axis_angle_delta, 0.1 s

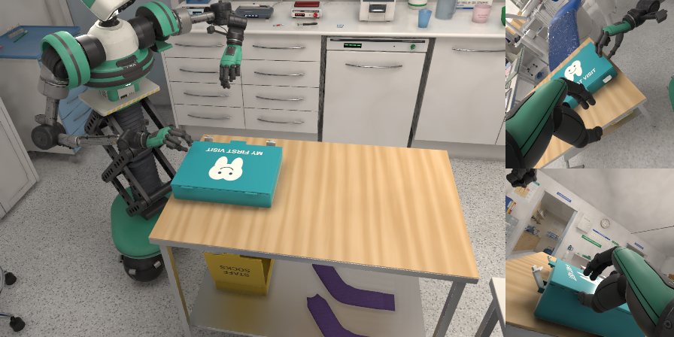R 457 -43 888, 65 50 -57, 55 21 81, 28, tips 15 25 125, 23 69 125, 6 68 125, -10 40 66, -21 39 59. L 413 232 1015, -1 -2 -100, -46 89 -1, 39, tips 15 -19 124, 24 -74 126, 7 -74 125, -10 -40 66, -21 -39 59. Base. Camera 1514 -757 1739, -56 55 -62, 73 68 -6

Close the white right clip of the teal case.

right position: 0.0 0.0 -0.2; rotation: -0.81 -0.57 -0.16 1.6; gripper: 2.8; thumb: 0.0 0.0 0.0; index: 0.0 0.0 0.0; middle: 0.0 0.0 0.0; ring: 0.0 0.0 0.0; little: 0.0 0.0 0.0
left position: 0.4 -2.0 -1.5; rotation: -0.84 -0.54 0.00 3.7; gripper: 3.4; thumb: 0.0 -0.5 -0.1; index: 0.0 0.3 -0.1; middle: 0.0 0.3 0.0; ring: 0.0 0.0 -0.1; little: 0.0 0.0 -0.1
base: 0.0 0.0 0.0
